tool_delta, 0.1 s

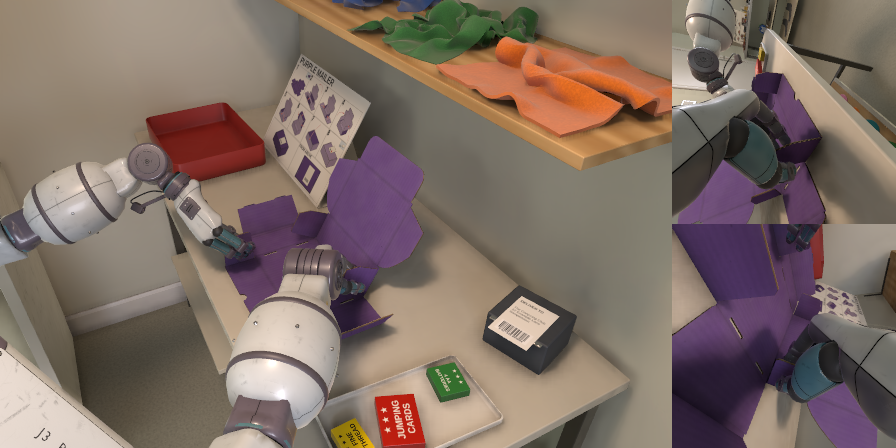R 31 735 832, 63 71 33, -46 -1 89, 0, tips 20 49 153, 28 66 154, 6 67 154. L -220 723 954, 60 74 31, -46 -1 89, 28, tips 21 -33 153, 30 -82 155, 6 -82 154. Base. Camera 779, -1 58 82, 100 1 0

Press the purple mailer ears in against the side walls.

R502499503500500500500t510528488i501480490m501492496 L500500501500500500492t500496500i500505500m500505500
